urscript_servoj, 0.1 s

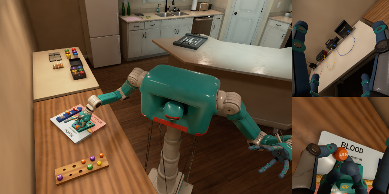R joints -25 33 27 126 24 -75 120, 292 -584 977, 51 -37 -77, -60 -80 -1, 20, tips 0 -17 123, 94 0 110, 0 17 124, 17 0 79. L joints -14 37 61 123 -63 82 -129, 289 462 1253, 75 -65 -14, -66 -75 -3, 126, tips 0 73 123, 73 0 123, 0 -73 123, -73 0 123. Torso joints 584. Base. Camera 962 237 1904, -74 -35 -57, -45 89 3
servoj([-0.4432, 0.5691, 0.4653, 2.2032, 0.4160, -1.3086, 2.1028]) # right
rq_move(215) # right
set_thumb([0.000, -0.017, 0.123]) # right
set_index([0.094, 0.000, 0.110]) # right
set_middle([0.000, 0.017, 0.124]) # right
set_ring([0.017, 0.000, 0.079]) # right
servoj([-0.2380, 0.6480, 1.0725, 2.1486, -1.1053, 1.4393, -2.2435]) # left
rq_move(0) # left
set_thumb([0.000, 0.073, 0.123]) # left
set_index([0.073, 0.000, 0.123]) # left
set_middle([0.000, -0.073, 0.123]) # left
set_ring([-0.073, 0.000, 0.123]) # left
set_torso([0.584])
set_base([0.000, 0.000, 0.0000])

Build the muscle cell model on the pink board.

servoj([-0.5205, 0.5246, 0.5573, 2.2176, 0.4043, -1.3152, 2.1324]) # right
rq_move(244) # right
set_thumb([0.000, -0.013, 0.123]) # right
set_middle([0.000, 0.011, 0.122]) # right
set_ring([0.017, 0.000, 0.080]) # right
